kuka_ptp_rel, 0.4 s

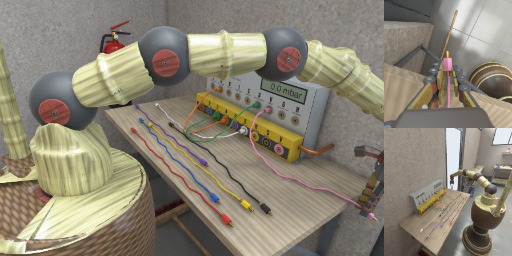R joints 43 65 11 42 4 66 35, 626 -531 -3, -2 9 -100, -98 -18 0, 14. Torso joints 252. Base. Camera -174 -527 527, 68 59 -43, 66 -75 4

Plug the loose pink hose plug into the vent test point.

PTP_REL {A1 -0.94, A2 -7.93, A3 1.47, A4 5.38, A5 -1.79, A6 -0.81, A7 -3.24}
GRIP(0.0)
